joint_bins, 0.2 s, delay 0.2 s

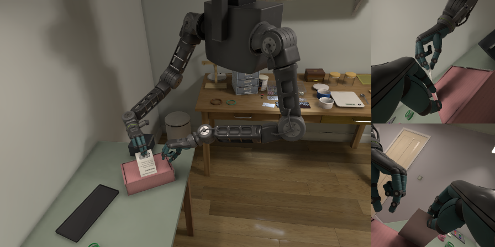R joints 17 20 -26 69 114 -56 -99, 530 -54 165, 20 69 -70, 21 67 71, 0, tips 15 41 123, 23 53 125, 6 53 125, -10 43 56. L joints 3 28 -54 103 -41 -29 57, 450 14 126, 52 -14 -84, -68 53 -51, 9, tips 15 -30 125, 16 -64 125, 6 -44 74, -10 -40 66. Torso joints 603. Base. Camera 876 829 925, -46 -69 -55, -80 60 -7

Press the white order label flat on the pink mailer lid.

128 124 134 113 135 116 113 0 128 128 128 128 128 128 128 128 128 128 128 128 130 127 128 126 130 128 127 23 128 128 128 128 128 128 128 128 128 128 128 128 128 128 128 128
